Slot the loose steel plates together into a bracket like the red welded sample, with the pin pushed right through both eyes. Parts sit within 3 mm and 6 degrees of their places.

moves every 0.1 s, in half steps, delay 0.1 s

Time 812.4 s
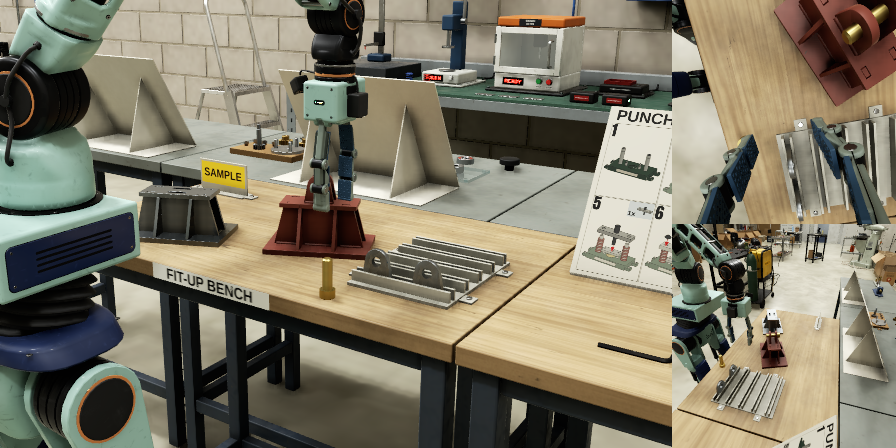C517 R505585558500600500551500586066e455467504

R571530445500508500500
R555536457499508498500
R536536475
R517522489
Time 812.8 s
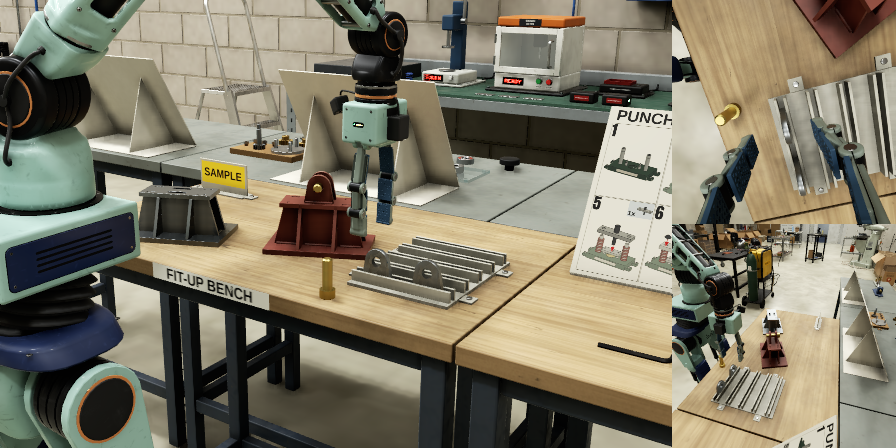C517 R517592549500600500556500583066e463474500

R505508496
hold
hold
hold
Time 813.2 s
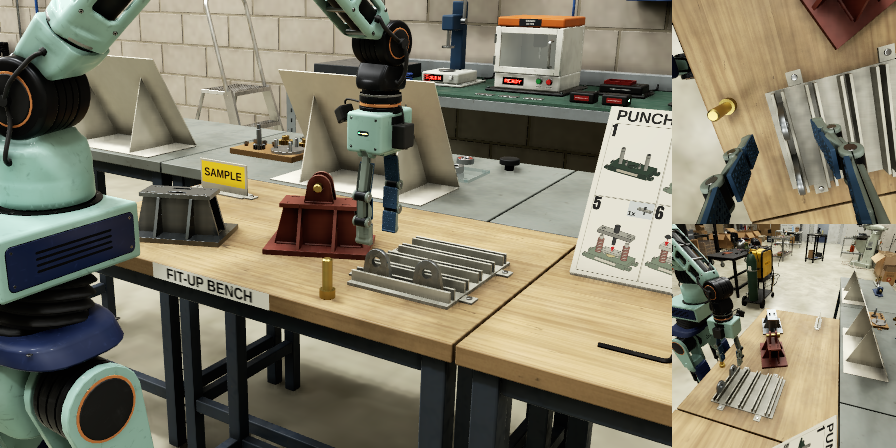C517 R518593548500600500556500583066e463474500

hold
R500518500500500500460
R500538500500500500460
R500546500501500502460
R500540500500500500460
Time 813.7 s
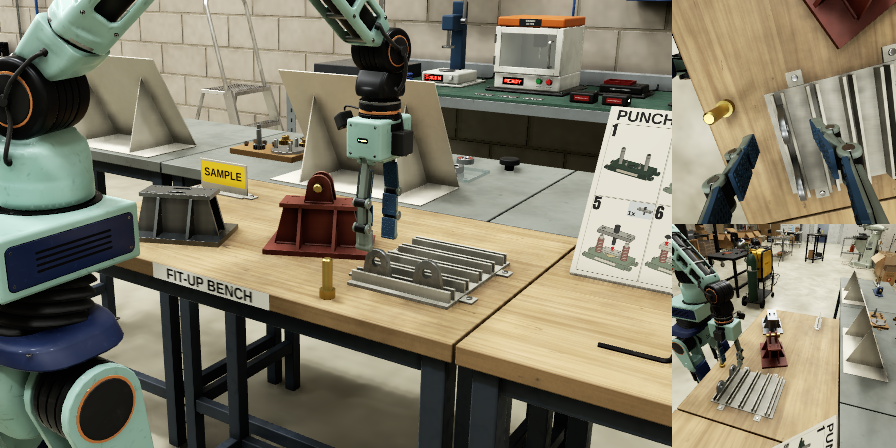C517 R518599548500600500556500583053e466477501

R500524500500500500470
hold
hold
hold
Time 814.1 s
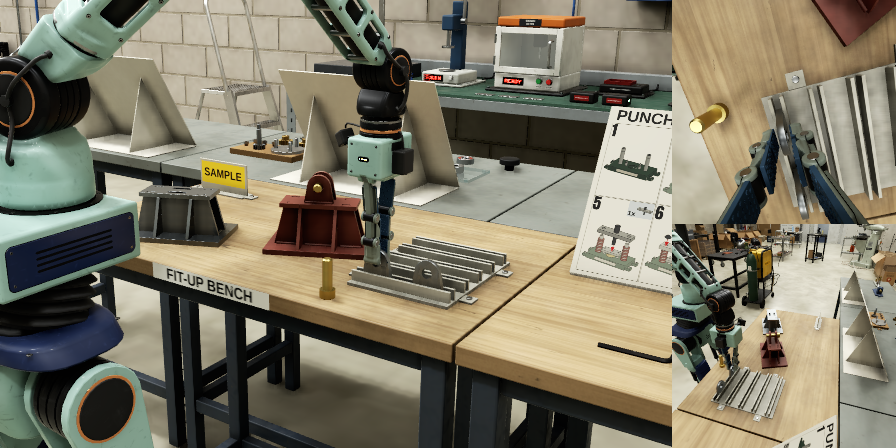C517 R518603548500600500556500583017e468479501

R500500500500500500483
hold
hold
hold
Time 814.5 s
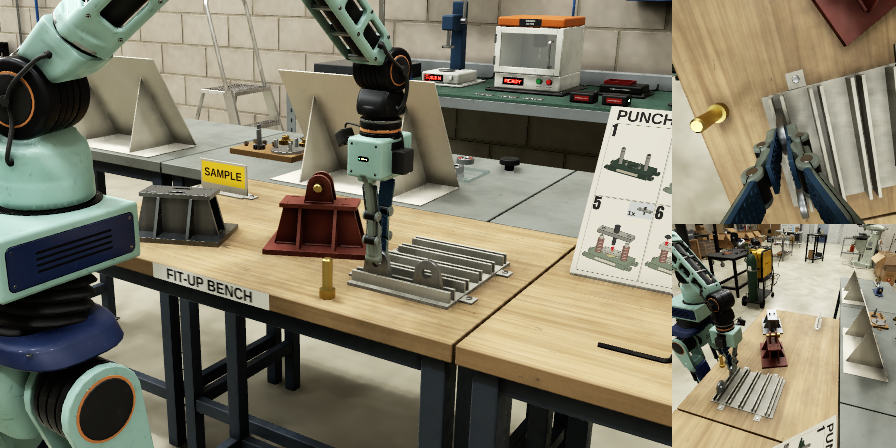C517 R518603548500600500556500583008e468479501

hold
hold
R500480500
R495458504
R478438517500498500500
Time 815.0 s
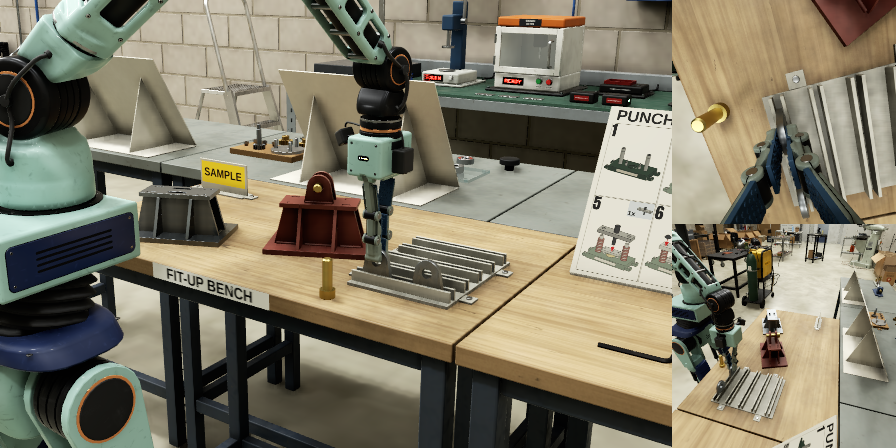C517 R518600548500600500556500583008e466476501

R457432533500494500500
R440440549500492500500
R427454559500490500500e459464519
R421466564500490500500
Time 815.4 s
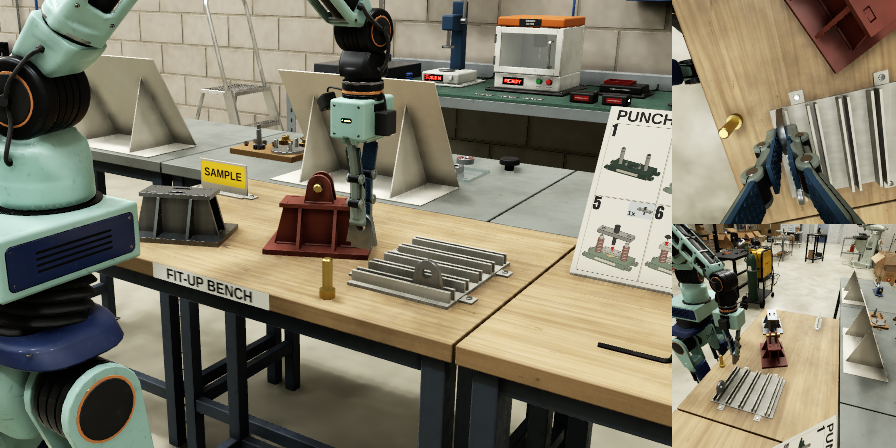C517 R507587557501600501552499585008e456467504

R419470565500490503500
R417476566500490503500
R417478566500490500500
R417482566501488502500
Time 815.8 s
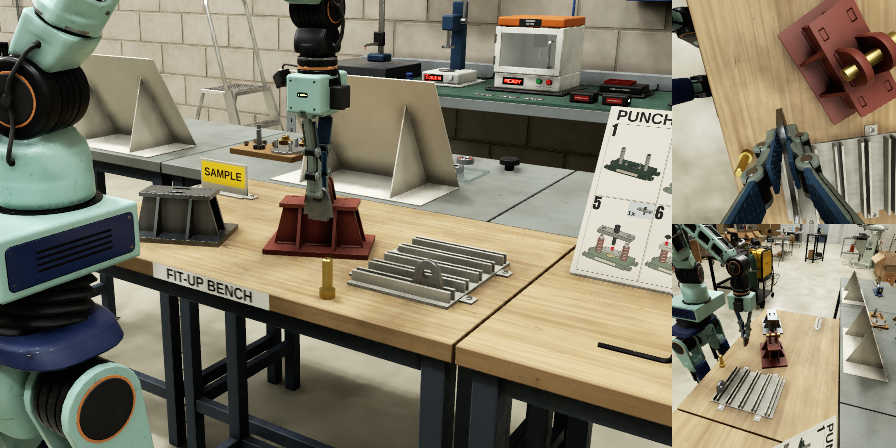C517 R489581571501600500545500589008e448461511

R417482566501488502500
R416484568501490502500
R416484568500490500500e488494530
R416486568501490502500e492498532
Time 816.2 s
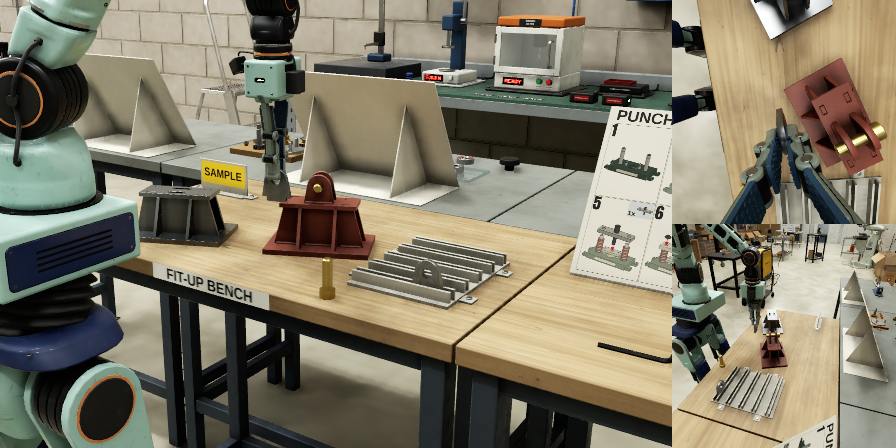C517 R471578585501600500538500593008e443459518

R417486566501488502500e493500536
R416488568501488502500
R417490566500490500500
R417492566501490502500
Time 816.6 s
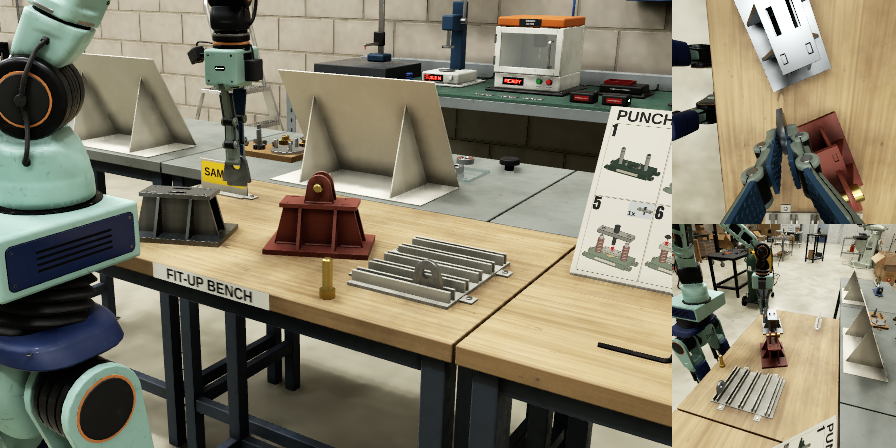C517 R452575600501600500529500596008e441459527

R416496568501488502500
R419504565500490500500
R424514562501490502500
R446524542501492502500
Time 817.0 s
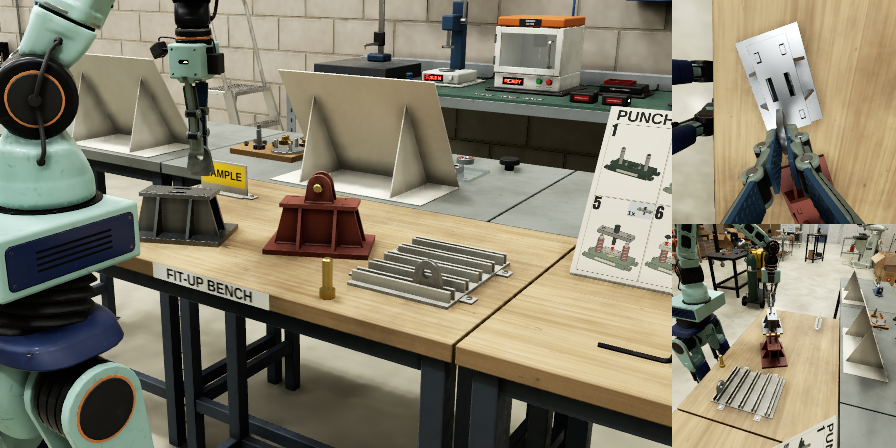C517 R434575614501600500522500598008e441462540

R470530523
R487520510
hold
R502500499
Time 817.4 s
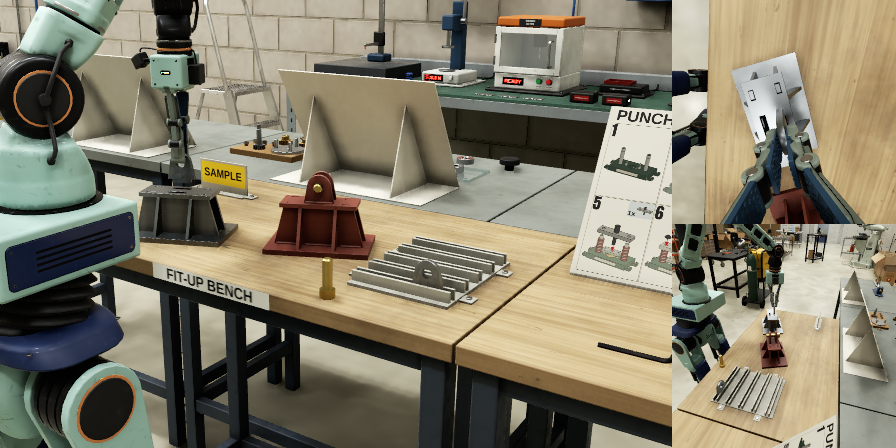C517 R427580619500600500519500598008e442465545

hold
hold
hold
R499500498
R499506498
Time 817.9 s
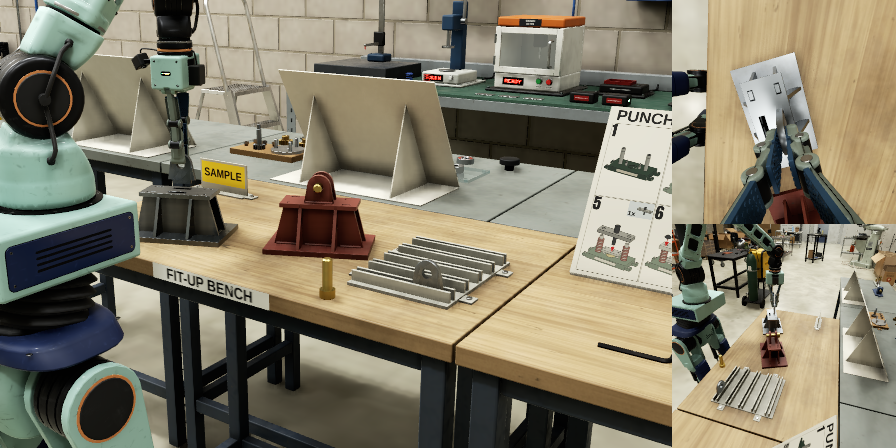C517 R428580619500600500519500598008e442465545

R499510498
R500510500
R500508500
R500508500
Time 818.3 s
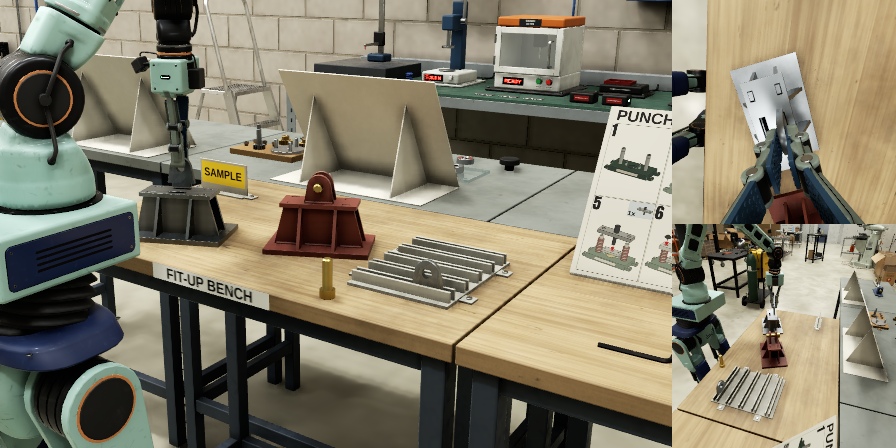C517 R428582619500600500519500598008e443465546

R500506503
R501504504
R501504502
R499506498
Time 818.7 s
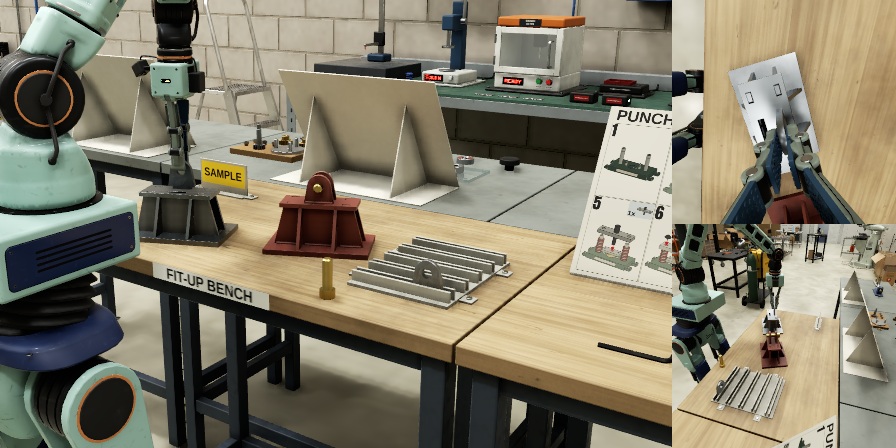C517 R428584619500600500519500598008e443466547

R499508498
R500506500
R500504500
hold
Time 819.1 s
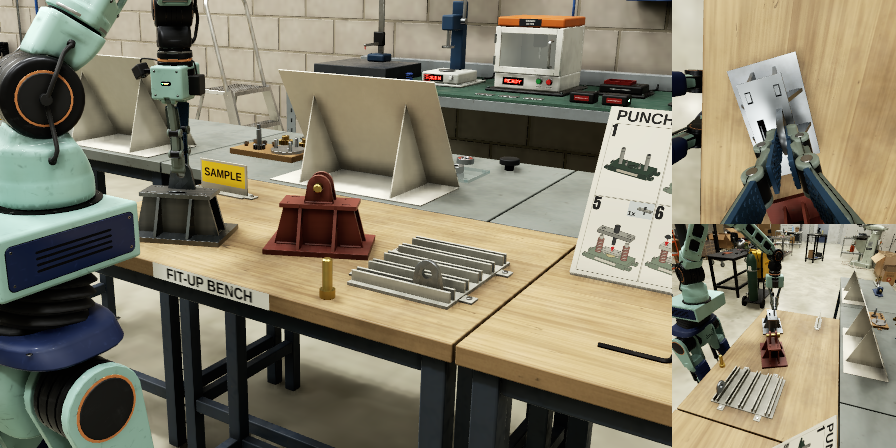C517 R427585619500600500519500598008e444466548

hold
R500500500
hold
hold
hold
R500500500500500500510
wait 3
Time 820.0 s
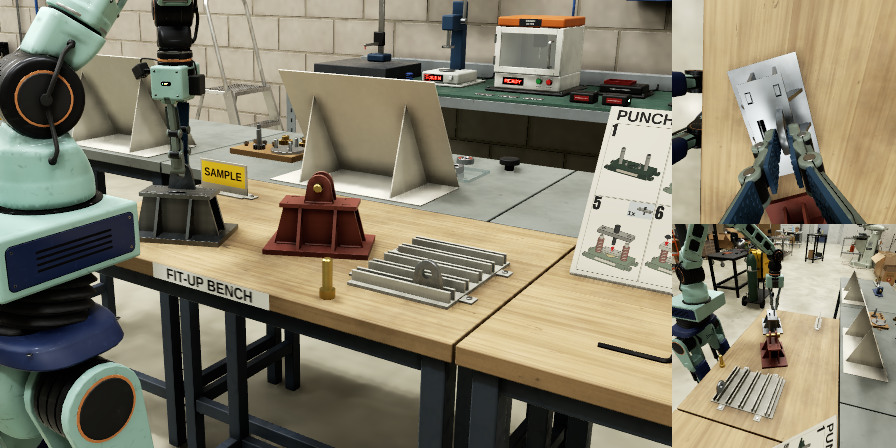C517 R427585619500600500519500598018e444466547

hold
hold
R500482500
R503462498
R519442485500502500500
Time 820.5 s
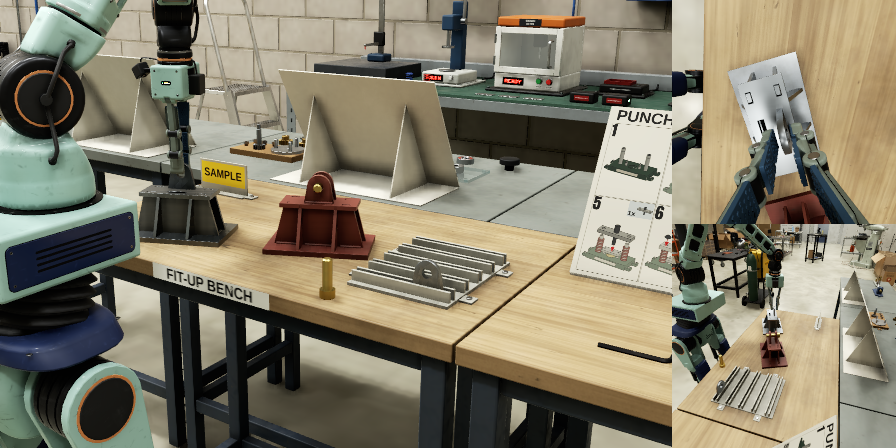C517 R428582619500600500519500598018e442465545

R538436471500504500500
R560448453500506500500
R576470438500508500500
R585488434498508501500
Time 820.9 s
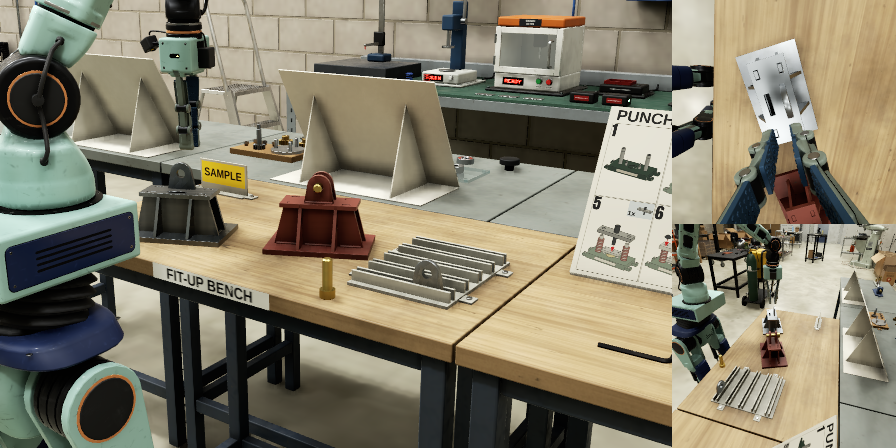C517 R437570611500600501523499597018e438458532

R585498434498508501500
R584506435500510500500e506496455
R584510435500510500500
R584512435499508498500
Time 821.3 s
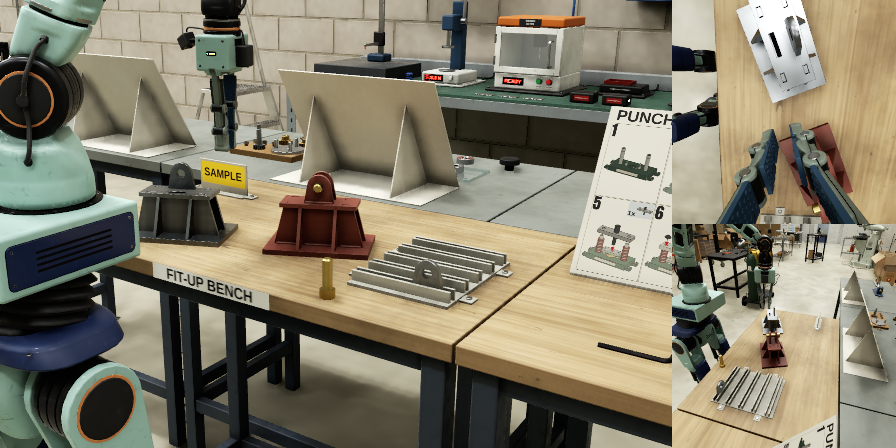C517 R456570597500600501529499596018e439457521

R584514435499508498500
R583514434499510498500
R583516434499510498500
R584516435499510498500
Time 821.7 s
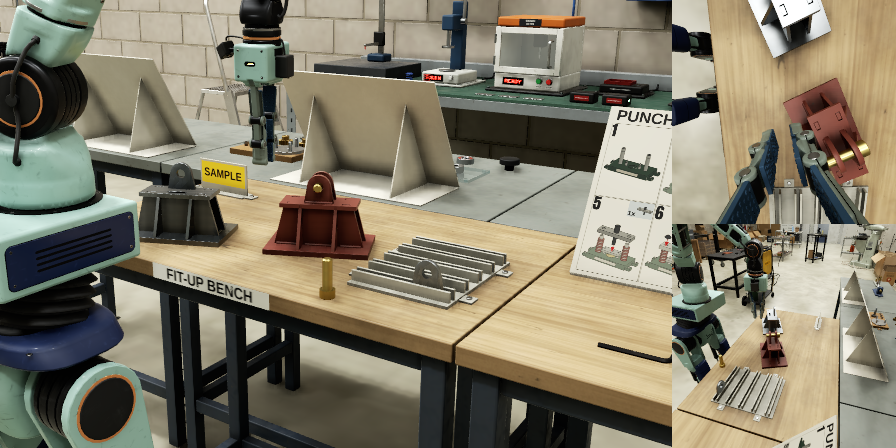C517 R475573583500600501536499593018e442458514

R584516435499508498500
R584516435499508498500
R585516434499510498500
R584518435500510500500e538526468
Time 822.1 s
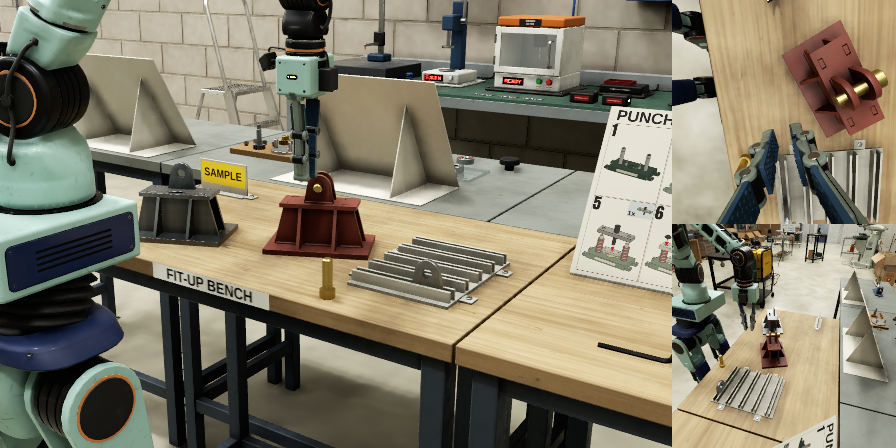C517 R493577568500600501542499591018e449462508

R582518436500508500500e540528467
R583520434499508498500e538530471
R582520436499510498500
R582524436499510498500
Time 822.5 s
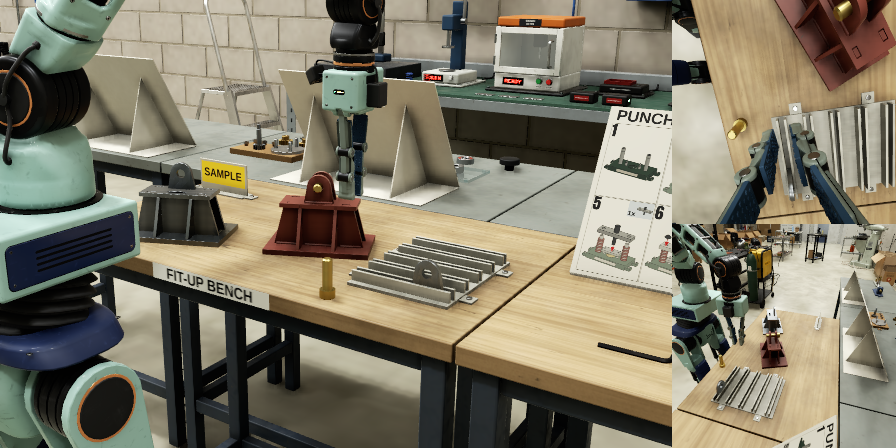C517 R512581554499600501548500588018e458469501

R584528435499508498500
R579532439499508498500
R573538444499508498500
R555542457499506498500
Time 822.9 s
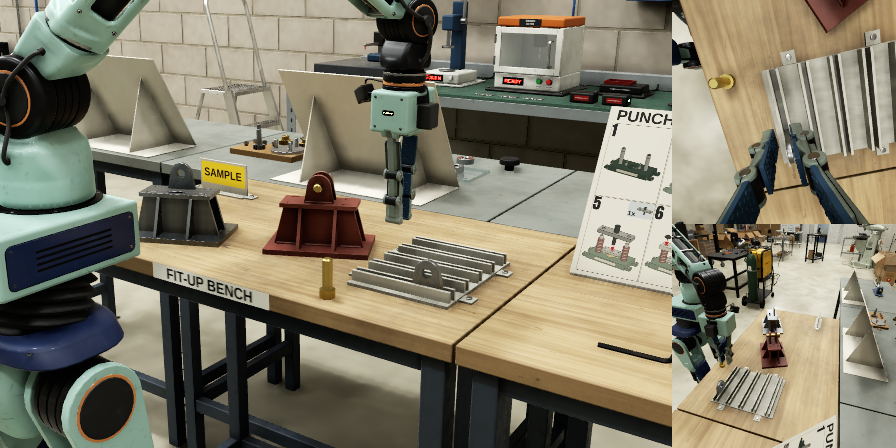C517 R530587541499600500554500584018e467478497

R535542473500504497500
R517526489
hold
R498498501499500498500
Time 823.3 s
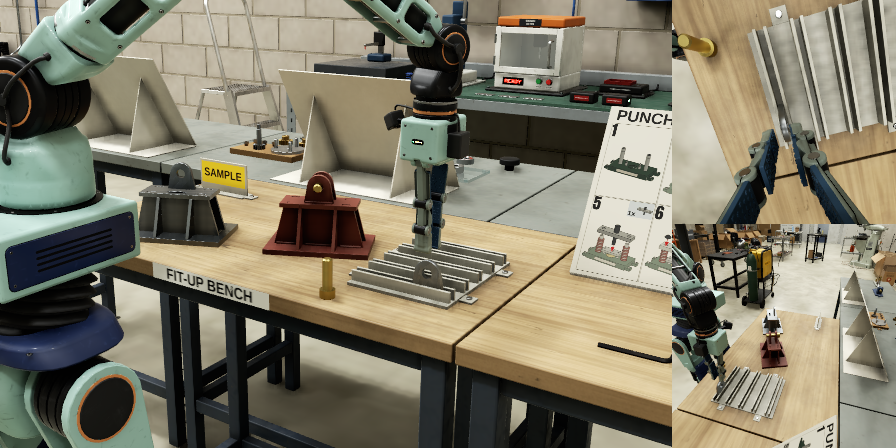C517 R537594535500600501556500583018e470483495

hold
R500500500
hold
R502510499
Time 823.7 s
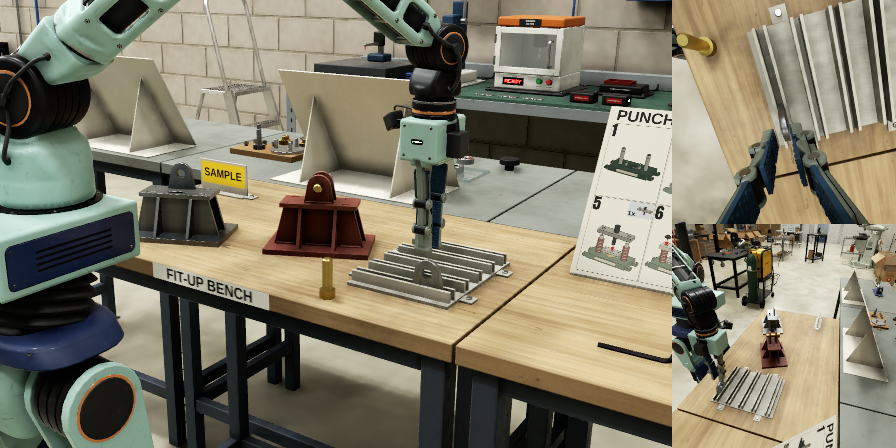C517 R536594535500600500556500583018e470482496

R506528498
R506540498
R503542498
R500530497
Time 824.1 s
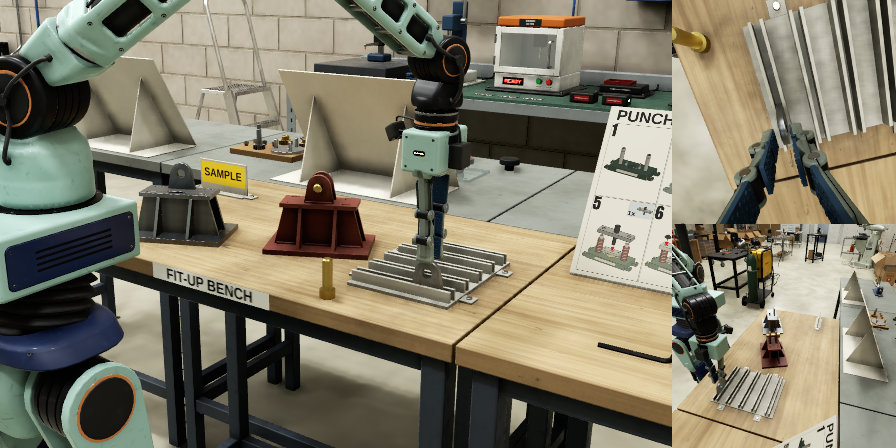C517 R537600535500600500556500583018e473486496

R500514500
hold
R498500501
hold
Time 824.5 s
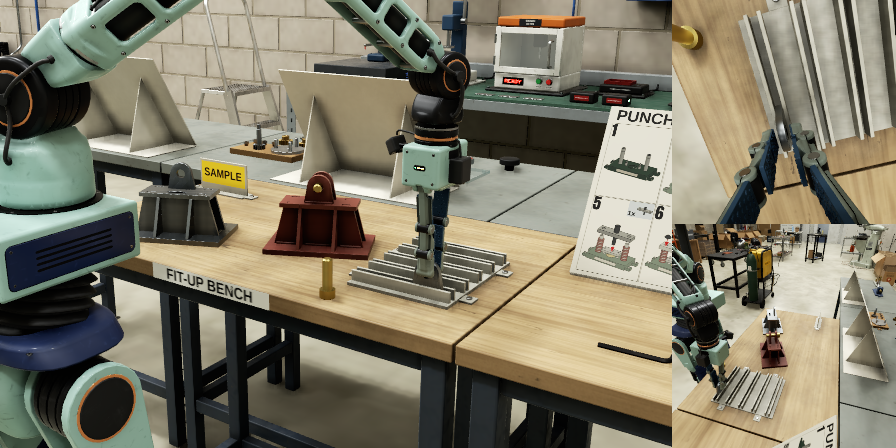C517 R537603535500600500556500583018e474487496

R500500500500502500482
hold
R500500500500500500500
hold
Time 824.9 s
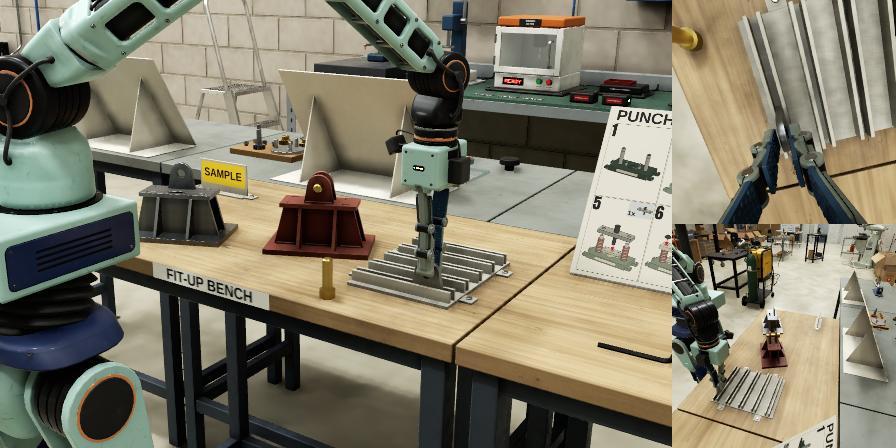C517 R537603535500600500557500582008e474487496

hold
hold
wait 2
R500480500e494494492
R497458502
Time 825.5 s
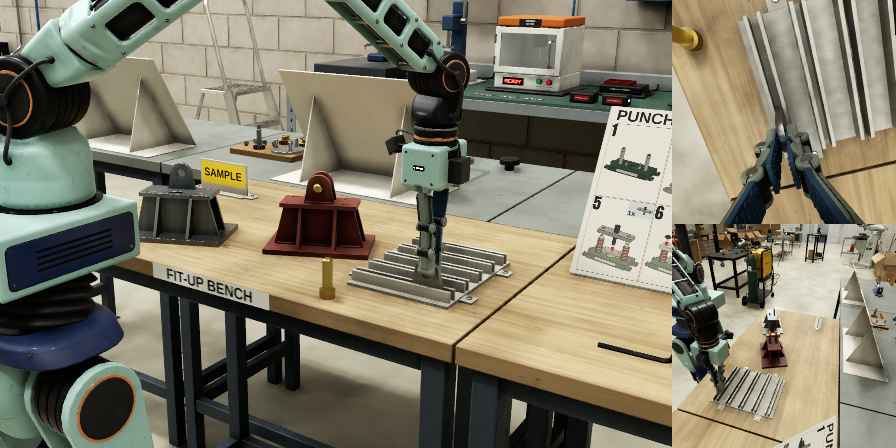C517 R537602535500600500556500583008e473487495

R479438516500498500500
R458430530500496500500
R436436545500494500500
R423452554501492502500
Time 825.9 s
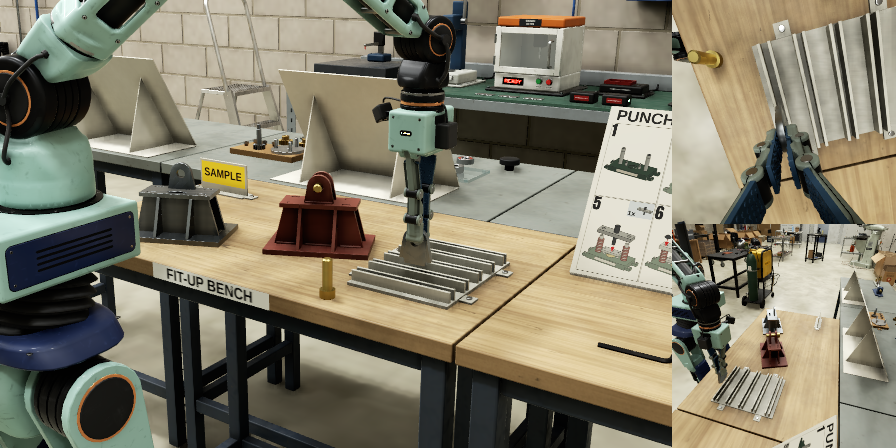C517 R529588541501600500554499584008e465476497

R417464559500490503500
R415470560500490503500
R415472563501490502500
R414474562501492502500e459468522
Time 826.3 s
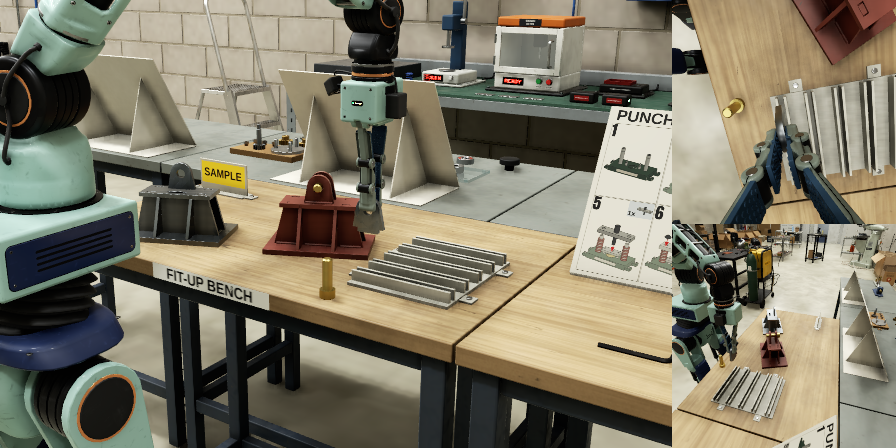C517 R510581554501600500548499588008e455466503

R412478560500492500500e462472522
R412482563501490502500
R414482562500490503500
R414482562500490503500
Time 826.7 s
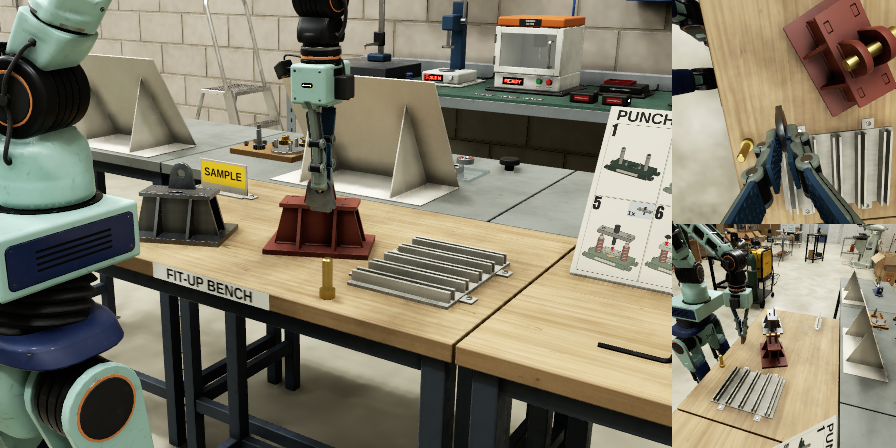C517 R491577567501600500542500591008e446460508

R414482562501490502500
R412482563501492502500
R412482563500492500500
R414482562500490500500
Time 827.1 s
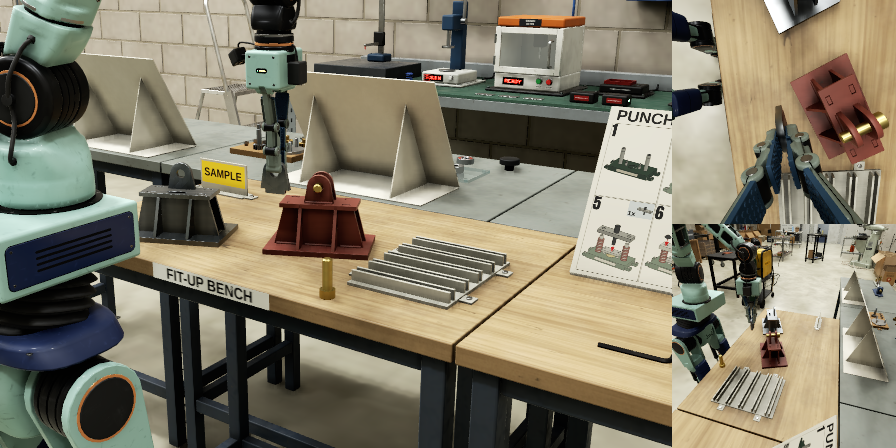C517 R471573581501600500535500594008e437456515

R414484562501490502500
R414486562501490502500
R414488562500492503500
R412492563500492503500e504506532
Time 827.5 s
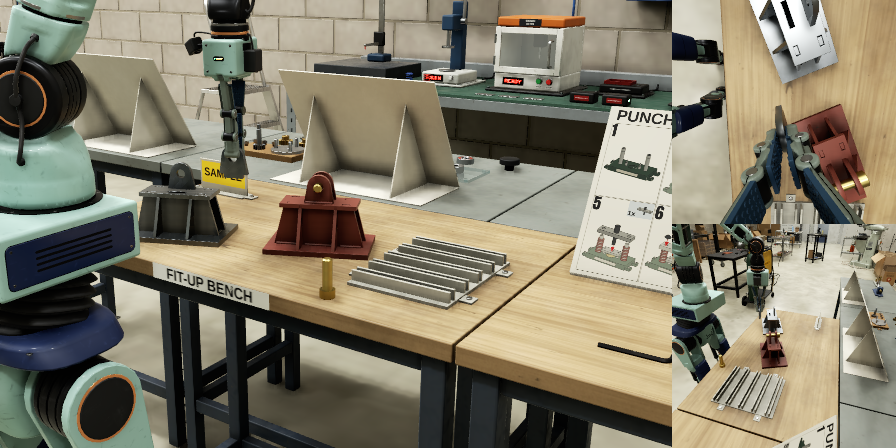C517 R452570594501600500528500596008e433455522

R412498563501490502500e513510536
R414506562501490502500
R417520559501492502500
R426536552501492502500
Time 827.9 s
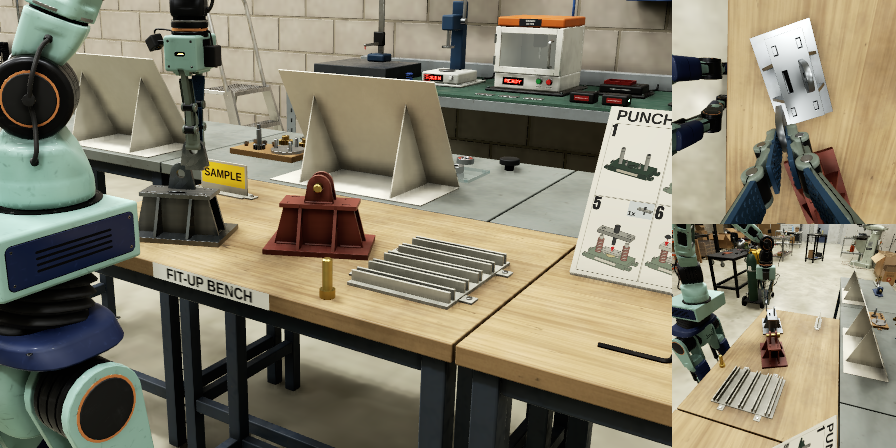C517 R433572607500600499522501598008e436458532

R451544535
R477544516
R492528503503498500500
hold
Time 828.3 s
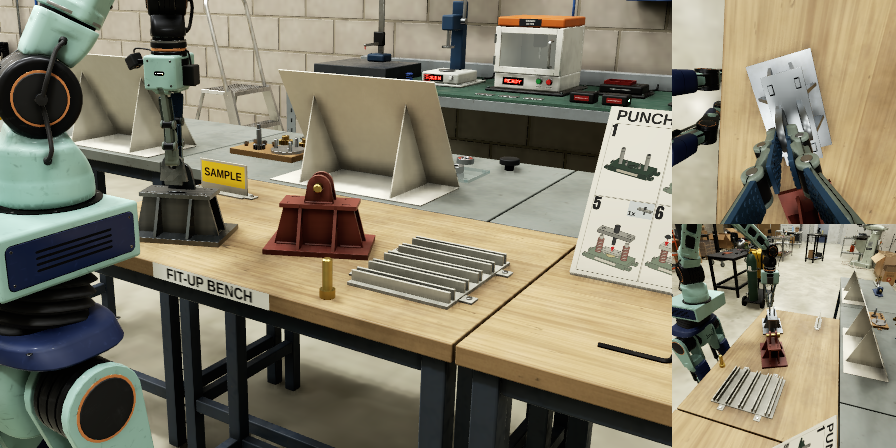C517 R426581612500600500519500598008e439461541

R502498499500500500500
hold
hold
R502504499499500498500
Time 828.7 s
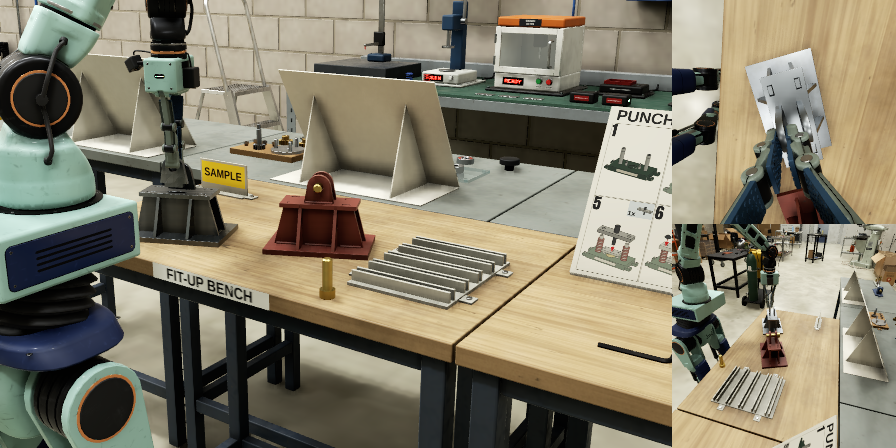C517 R426581612500600500519500598008e440461541

R503508498
R506508498498500497500
R506508498
R502508499
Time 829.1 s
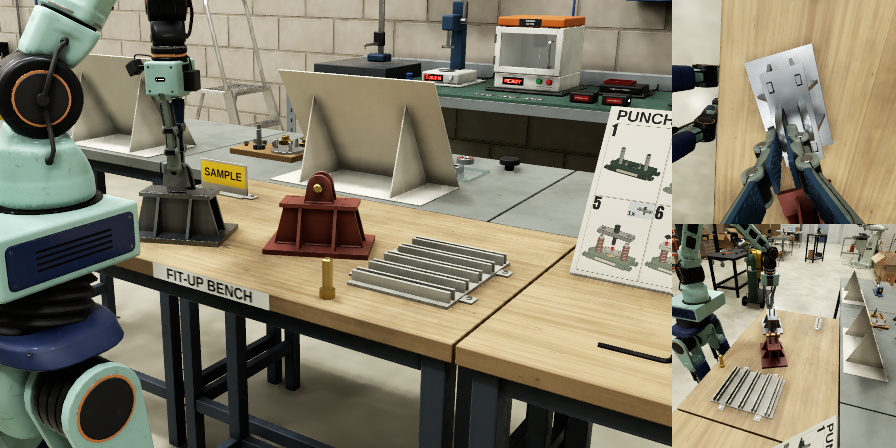C517 R427582612502600499519501598008e440462542

R500506503
R501504504
R501504502
R502506499
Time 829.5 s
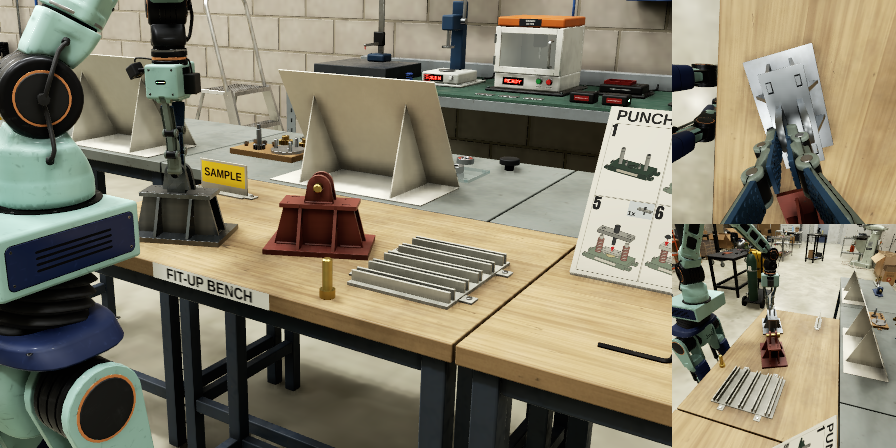C517 R427584612502600499519501598008e440463543

R500508497
R502508499
R500506500
hold
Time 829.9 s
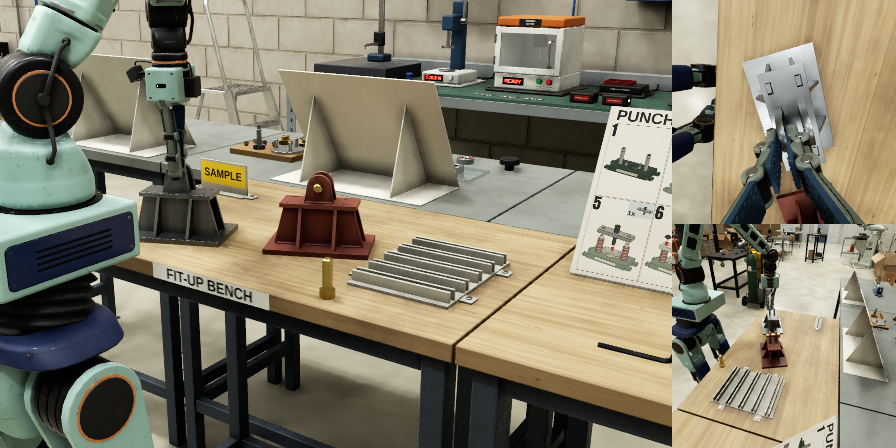C517 R427585612501600499519501598008e441463544

hold
R500500500500500500500
hold
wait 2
R500500500500500500510
